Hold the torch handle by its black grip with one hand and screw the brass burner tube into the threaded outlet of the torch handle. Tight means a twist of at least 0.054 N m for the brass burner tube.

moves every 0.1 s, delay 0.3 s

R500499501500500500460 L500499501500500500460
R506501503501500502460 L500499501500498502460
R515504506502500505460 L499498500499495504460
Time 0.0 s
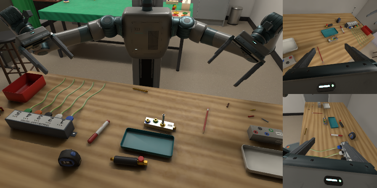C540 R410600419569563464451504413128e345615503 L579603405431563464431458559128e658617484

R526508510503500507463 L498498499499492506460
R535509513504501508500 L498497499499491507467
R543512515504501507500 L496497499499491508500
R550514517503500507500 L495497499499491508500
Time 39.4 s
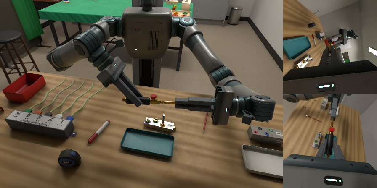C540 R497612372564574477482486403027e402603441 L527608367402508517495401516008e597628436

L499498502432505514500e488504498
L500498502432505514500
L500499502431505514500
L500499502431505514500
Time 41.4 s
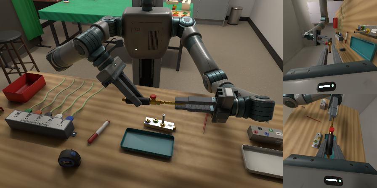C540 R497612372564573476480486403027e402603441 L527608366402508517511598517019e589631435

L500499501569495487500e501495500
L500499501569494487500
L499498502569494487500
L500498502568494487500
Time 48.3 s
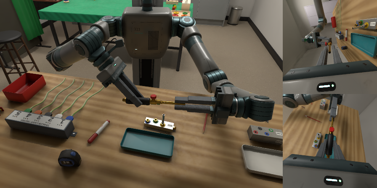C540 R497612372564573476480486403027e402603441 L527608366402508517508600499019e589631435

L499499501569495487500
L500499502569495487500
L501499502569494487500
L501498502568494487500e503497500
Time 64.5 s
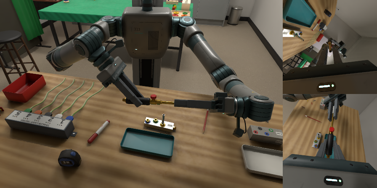C540 R497612372564574476480486403027e402603441 L527608367402507517483429431020e599627437

hold
L500499502502500499500
hold
hold
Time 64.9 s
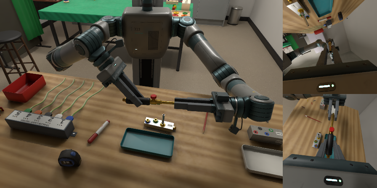C540 R497612372564574476480486403027e402603441 L527608367402507517482479404020e601625437

hold
L499499501
L499498500499500500480
hold
hold
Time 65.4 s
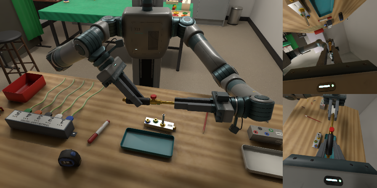C540 R497612372564574476480486403027e402603441 L527608367402508517482480404020e601625437

hold
L499499501497499501500
L499499501479501504500
L499499501459502508500
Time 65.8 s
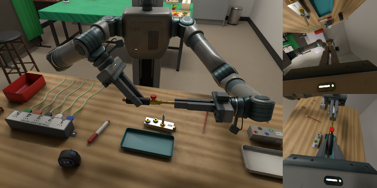C540 R497612372564574477481486403027e402603441 L527608366402508518481480404008e600625437

L499499501444504511500
L499499502439504512500
L499499502437504512500
L500499502437504512500
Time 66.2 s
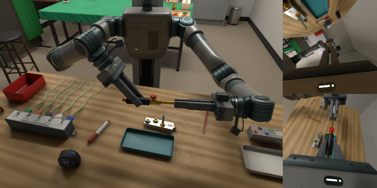C540 R497612372564573477481486403027e402603441 L527608366402508518481460411008e600625437

L500499501437504512500
L499499501436504513500e488506498
L499499501436504513500
L499498501436504513500
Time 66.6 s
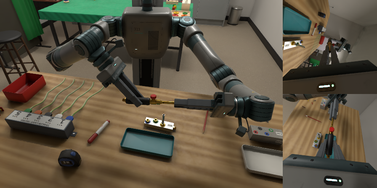C540 R497612372564574477481486403027e402603441 L527608366402508518486409462008e598627436

L499498501437504512500
L499498501437504512500
L499499501437504513500
R500498501500501499500 L499499501436504513500
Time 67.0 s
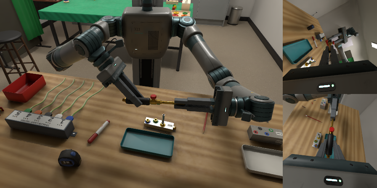C540 R497612372563574477481486403027e402603441 L527608366402508518499407536008e595628436

L500499501436504513500
R500498501 L500498501436504513500
L499499501437504513500
L499499501437504513500
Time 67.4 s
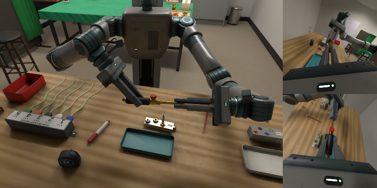C540 R497612372563574477481486403027e402603441 L526608366402508518512457590008e593629436

L499499502436504512500e491503498
L500499501436504512500
L500498502436504512500
L499498502440504511500
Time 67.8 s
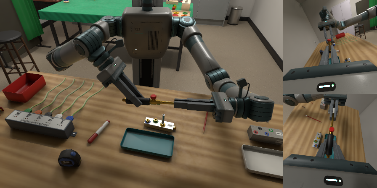C540 R497612372563574477481486403027e402603441 L526608366402508517519532593008e591630436

L499498502457503508500
L499499501477501505500
hold
L500499501498500501500
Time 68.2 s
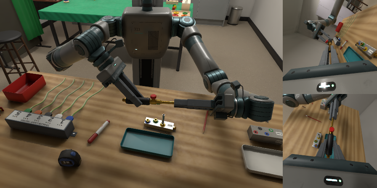C540 R497612372564574477481486403027e402603441 L526608366402508517515588545009e589631435

hold
R500498501500501498500 L500498502
hold
hold
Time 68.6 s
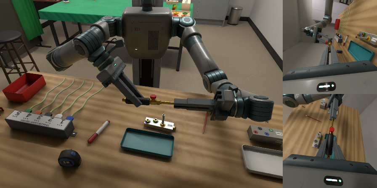C540 R497612372563574477481486403027e402603441 L526608366402508517512596527008e589631435

R500498501 L500499502477501505500
L500499502458503509500
L500499502460503508500
L500498501477502505500
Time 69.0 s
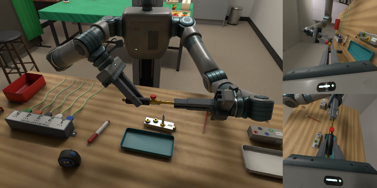C540 R497612372564574477481486403027e402603441 L526608366402508517513596527008e589631435

hold
hold
L500499502
R500498502500499499500
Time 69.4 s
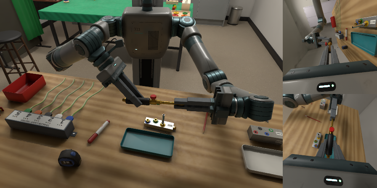C540 R497612372563573476480486403027e402603441 L526608366402508517506599488009e588631435

hold
hold
hold
L500499501500500500531
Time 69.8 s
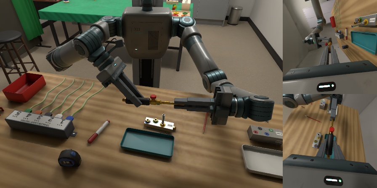C540 R497612372563573476480486403027e402603441 L526608366402508517506599486008e588631435

hold
hold
L499498502
R500499501 L511497500
L533496496
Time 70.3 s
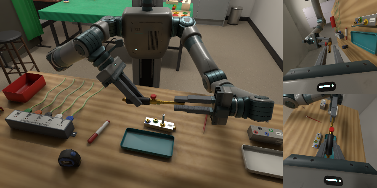C540 R497612372564573476480486403027e402603441 L526608366402508517506599486039e588631435

R497501506501501501500 L551493498
R491504514502502501500 L555490506
R487509525504503501500 L547488516
R486515535505503501500 L536488522499500500500e520508509
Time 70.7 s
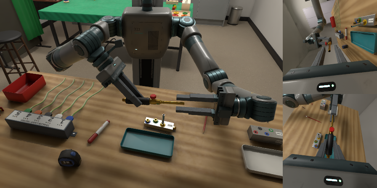C540 R497612372564573477481486403027e402603441 L528608366402508517506599486039e590629435

R489521544505503501500 L524490521
R492527551505503501500 L514493514
R495533554505503501500 L505497507
R496538555505503501500
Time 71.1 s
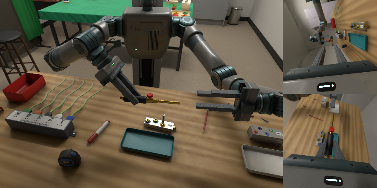C540 R494615378562575477478489403027e396605444 L547605369402508517506599486039e599627437

R498543553506503500500
R499546550505503500500
R500549544505502500500
R500550536504502501500
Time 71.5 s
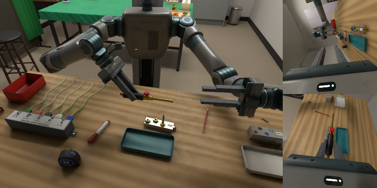C540 R492624393560577478474493404027e387612450 L551603372402508517506599485039e601629438

R501547527
R501542519
R501534512
R500527506
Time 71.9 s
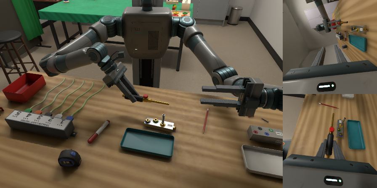C540 R491643411559578480470499405027e380622457 L551603372402508517505599485039e601629438

R500519503
hold
hold
hold
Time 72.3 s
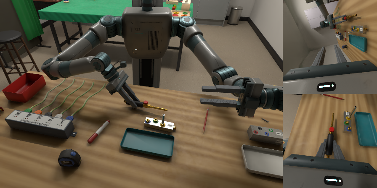C540 R491655415558579481470500405027e378629461 L550603372402508517505599485039e601629438

hold
R500500501500500500523
hold
hold
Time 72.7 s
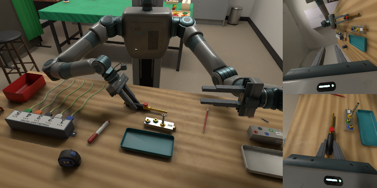C540 R491658416558579481470500405027e378631461 L551603372402508517505599485039e601629438

hold
R500499501
R499491502
R498481502
R496469502
R493463503
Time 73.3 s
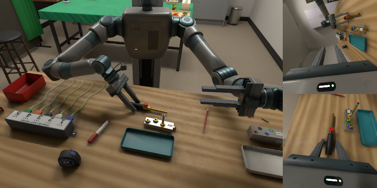C540 R491658416558579481470500405050e378631461 L550603372402508517505599485039e601629438

R491457504
R488453505
R488453505
R487456505
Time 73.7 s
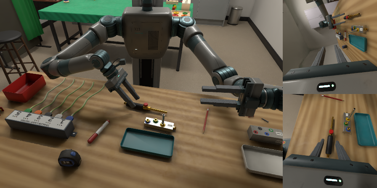C540 R490650416558579481470499405050e378626460 L551603372402508517505599485039e601629438

R488462505
R490467504
R493478503
hold
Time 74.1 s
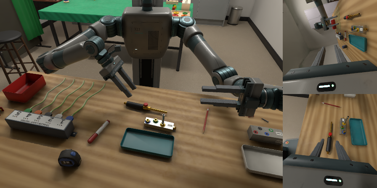C540 R486635417558579481470499405050e376618459 L550603372402508517505599485039e601629438

hold
hold
hold
hold
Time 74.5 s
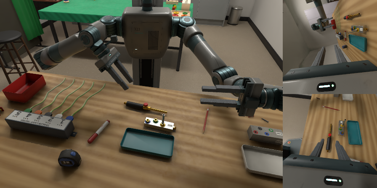C540 R483627418558579481470500405050e375613459 L550603372402508517505599485039e601629438

hold
hold
hold
hold
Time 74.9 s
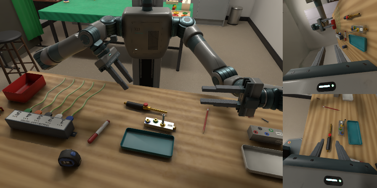C540 R483627418558579481470500405050e375613459 L550603372402508517505599485039e601629438

hold
hold
hold
hold
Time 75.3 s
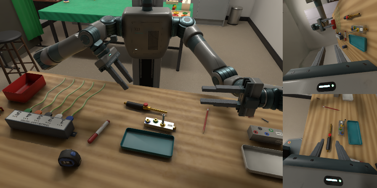C540 R483627418558579481470500405050e375613459 L550603372402508517505599485039e601629438

done
